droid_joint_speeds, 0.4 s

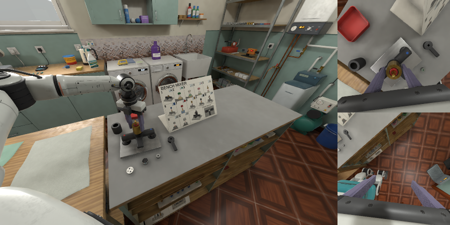R joints 10 132 23 109 -38 102 -150, 290 -332 431, 0 0 -100, 0 -100 0, 128. L joints 101 59 -111 91 -84 79 -145, 488 362 112, 0 0 -100, 7 -100 0, 58. Torso joints 375. Base. Head 22 38. Camera 150 33 557, 73 30 -61, 38 -93 0

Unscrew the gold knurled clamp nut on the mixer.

[0.00, 0.00, 0.00, 0.00, 0.00, 0.00, 0.00, 0.00, 0.00, 0.00, 0.00, 0.01, 0.00, 0.00, 0.00, 0.71, 0.000, 0.000, 0.000, 0.000, 0.00, 0.00]
